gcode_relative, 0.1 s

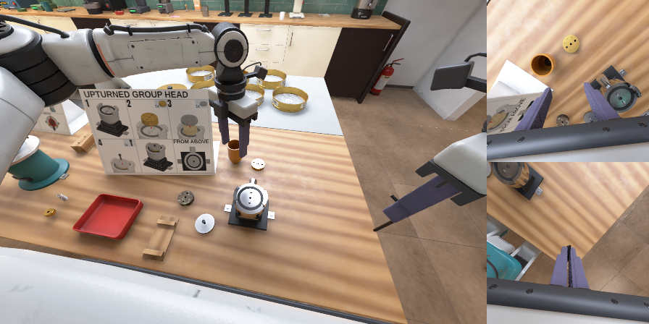R 304 -229 244, 1 0 -100, 50 -86 0, 4. L 493 103 162, -1 0 -100, -58 -81 0, 68. Base. Head 10 50. Camera 146 14 513, 63 11 -77, 17 -98 0

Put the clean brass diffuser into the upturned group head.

T1 G91 G1 X0.0 Y0.0 Z0.0 A0.0 B0.0 C0.0 S0.0
T2 G91 G1 X15.9 Y-20.7 Z-1.9 A0.5 B-0.2 C6.7 S68.1
